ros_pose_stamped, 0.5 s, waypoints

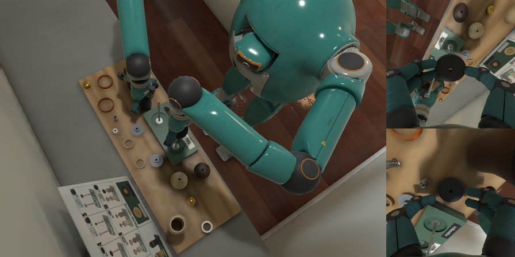R 479 -103 40, 0 0 -100, -82 -57 -1, 52, tips 0 -35 132, 12 33 133, -12 34 133. L 466 100 208, 1 -1 -100, 87 50 0, 48, tips 0 33 131, 12 -31 132, -12 -33 132. Base. Camera 647 326 1010, -25 -24 -94, -84 54 9
right_pose: {position: {x: 0.4792, y: -0.1026, z: 0.0400}, orientation: {x: -0.887, y: 0.462, z: -0.002, w: 0.002}}
right_gripper: {position: 0.0519}
right_thumb: {thumb_x: 0.0000, thumb_y: -0.0353, thumb_z: 0.1322}
right_index: {index_x: 0.0115, index_y: 0.0335, index_z: 0.1329}
right_middle: {middle_x: -0.0115, middle_y: 0.0339, middle_z: 0.1333}
left_pose: {position: {x: 0.4665, y: 0.1003, z: 0.2080}, orientation: {x: 0.501, y: 0.866, z: -0.002, w: 0.006}}
left_gripper: {position: 0.0482}
left_thumb: {thumb_x: 0.0000, thumb_y: 0.0333, thumb_z: 0.1313}
left_index: {index_x: 0.0115, index_y: -0.0314, index_z: 0.1319}
left_middle: {middle_x: -0.0115, middle_y: -0.0326, middle_z: 0.1324}
base: {forward: 0.0000, left: 0.0000, turn_left: 0.000}

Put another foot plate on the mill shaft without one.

right_pose: {position: {x: 0.4788, y: -0.1019, z: 0.0146}, orientation: {x: -0.885, y: 0.465, z: 0.000, w: 0.001}}
right_gripper: {position: 0.0521}
right_thumb: {thumb_x: 0.0000, thumb_y: -0.0350, thumb_z: 0.1315}
right_index: {index_x: 0.0115, index_y: 0.0338, index_z: 0.1330}
right_middle: {middle_x: -0.0115, middle_y: 0.0336, middle_z: 0.1328}
left_pose: {position: {x: 0.4673, y: 0.0991, z: 0.1779}, orientation: {x: 0.501, y: 0.866, z: -0.002, w: 0.006}}
left_gripper: {position: 0.0333}
left_thumb: {thumb_x: 0.0000, thumb_y: 0.0285, thumb_z: 0.1301}
left_index: {index_x: 0.0115, index_y: -0.0278, index_z: 0.1310}
left_middle: {middle_x: -0.0115, middle_y: -0.0280, middle_z: 0.1314}
